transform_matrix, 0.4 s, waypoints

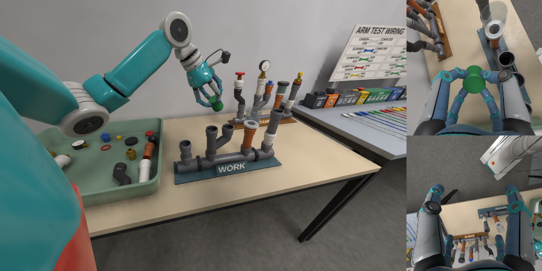R 486 -100 465, 0 0 -100, 0 100 0, 126, tips 0 -73 123, 72 0 123, 0 72 123, -72 0 123. L 502 346 247, 49 -21 -84, -25 -96 9, 33, tips 0 23 122, 23 0 123, 0 -24 122, -24 0 122. Base. Head 43 33. Camera 141 61 398, 61 57 -55, 68 -73 0
right matrix: -1.000 -0.001 -0.002 0.486 -0.001 1.000 -0.001 -0.100 0.002 -0.001 -1.000 0.465; gripper: 0.126; thumb: 0.000 -0.073 0.123; index: 0.072 0.000 0.123; middle: 0.000 0.072 0.123; ring: -0.072 0.000 0.123
left matrix: 0.833 -0.249 0.495 0.502 -0.165 -0.964 -0.209 0.346 0.529 0.092 -0.844 0.247; gripper: 0.033; thumb: 0.000 0.023 0.122; index: 0.023 0.000 0.123; middle: 0.000 -0.024 0.122; ring: -0.024 0.000 0.122
base: 0.000 0.000 0.000
head: 0.749 0.579

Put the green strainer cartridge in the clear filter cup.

right matrix: -1.000 -0.001 -0.003 0.486 -0.001 1.000 0.000 -0.100 0.003 0.000 -1.000 0.465
left matrix: 0.813 -0.530 0.241 0.546 -0.534 -0.844 -0.057 0.241 0.234 -0.083 -0.969 0.292; gripper: 0.019; thumb: 0.000 0.001 0.110; index: -0.010 -0.001 0.102; middle: 0.000 0.007 0.103; ring: 0.008 -0.001 0.102
base: 0.000 0.000 0.001
